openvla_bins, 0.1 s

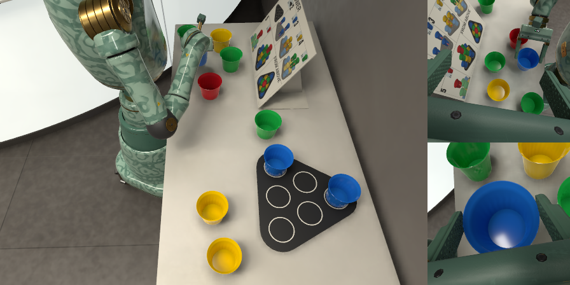R -61 -372 1174, -1 -26 97, 100 -2 1, 87. L 40 -709 1016, 11 99 12, -99 10 8, 110. Base. Camera 899, -1 -55 -83

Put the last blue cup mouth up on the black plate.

139 132 113 128 132 134 190 128 128 128 128 128 128 255 128 128 128
